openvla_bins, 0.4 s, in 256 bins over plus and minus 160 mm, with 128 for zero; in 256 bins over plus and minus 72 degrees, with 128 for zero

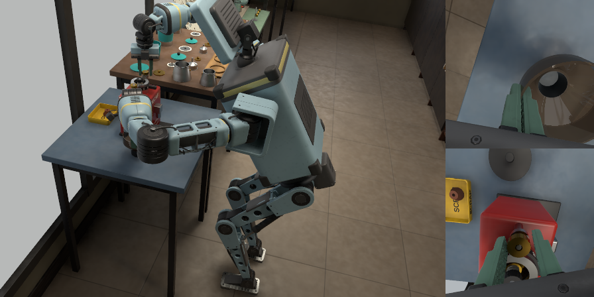R -327 -322 1768, -9 80 59, 99 -1 16, 33. L -346 -15 1633, -9 80 59, 5 -59 81, 1. Base. Camera 1837, 9 -80 -59

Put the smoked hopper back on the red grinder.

128 127 127 137 54 74 76 128 128 128 128 128 128 1 128 128 128
